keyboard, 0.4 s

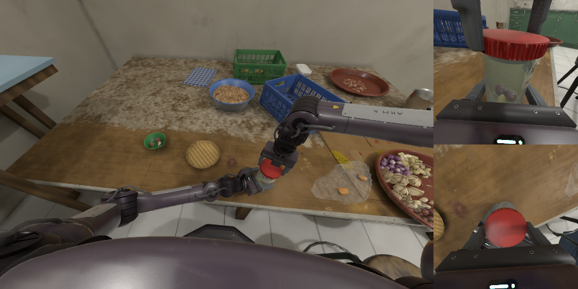R 225 526 291, 0 100 0, 88 0 -48, 87. L 227 623 292, 91 27 32, 34 0 -94, 78. Base. Head 5 52. Camera 668, 0 79 61, 100 0 0

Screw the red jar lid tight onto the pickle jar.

R> e46 x9 L> x10
